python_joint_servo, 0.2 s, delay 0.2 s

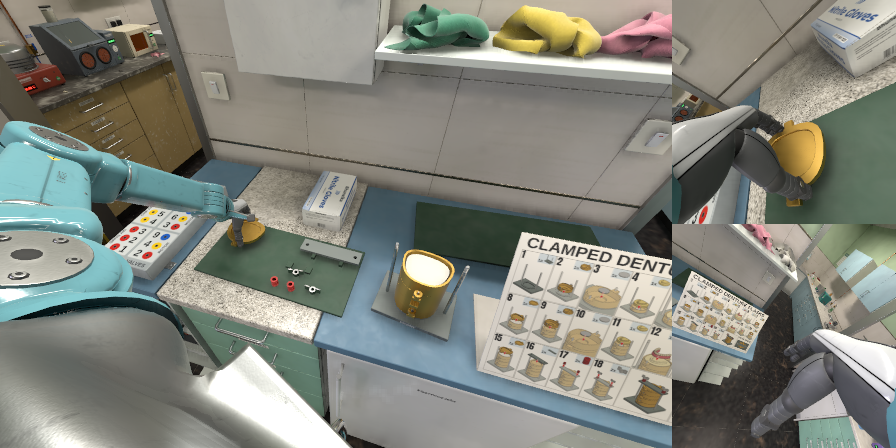R joints 68 109 -16 111 111 -98 15, 251 -467 548, 0 0 -100, 100 1 0, 96, tips 15 -12 123, 21 106 124, 4 106 125. L joints 59 81 -104 77 36 -24 88, 369 641 39, 0 0 -100, -74 -67 0, 86, tips 15 1 125, 23 -98 126, 6 -102 125. Torso joints 490. Base. Head 40 44. Camera 86 54 641, 55 46 -70, 64 -77 0
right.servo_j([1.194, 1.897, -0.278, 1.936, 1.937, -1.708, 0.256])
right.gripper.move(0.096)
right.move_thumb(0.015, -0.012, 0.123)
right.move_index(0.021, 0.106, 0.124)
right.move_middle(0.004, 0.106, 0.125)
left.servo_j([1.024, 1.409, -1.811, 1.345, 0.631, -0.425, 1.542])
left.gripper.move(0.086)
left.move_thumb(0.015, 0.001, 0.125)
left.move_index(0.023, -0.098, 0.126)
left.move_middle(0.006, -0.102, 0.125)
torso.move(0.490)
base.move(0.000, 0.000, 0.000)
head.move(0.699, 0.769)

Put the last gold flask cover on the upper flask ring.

right.servo_j([1.201, 1.899, -0.287, 1.936, 1.937, -1.706, 0.253])
left.servo_j([1.091, 1.393, -1.719, 1.603, 0.592, -0.732, 1.576])
left.gripper.move(0.071)
left.move_thumb(0.016, -0.030, 0.124)
left.move_index(0.023, -0.083, 0.128)
left.move_middle(0.006, -0.084, 0.125)
